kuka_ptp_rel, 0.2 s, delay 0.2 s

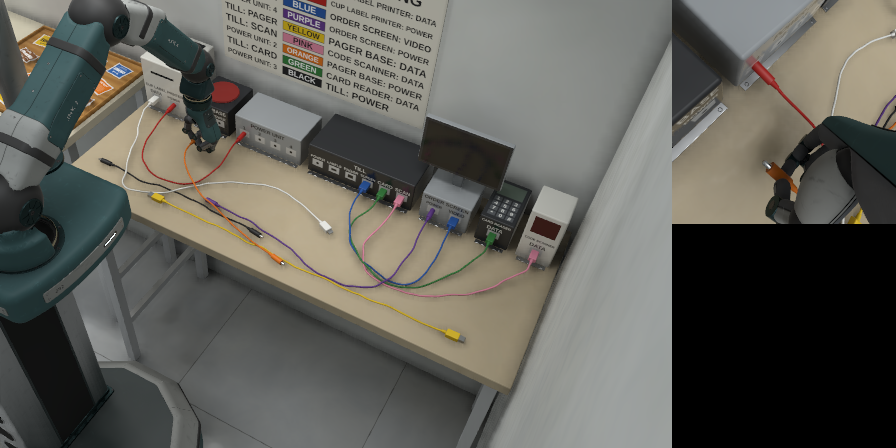R joints -91 51 89 46 93, 19 539 897, -60 -5 -80, 80 -9 -59, 0, tips 18 38 105, 19 57 108, 6 45 63. Torso joints 711. Base. Camera 849 -483 2039, -26 62 -74, 89 45 6

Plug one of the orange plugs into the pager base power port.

PTP_REL {A1 0.07, A2 2.60, A3 -4.59, A4 1.99, A5 -0.07}
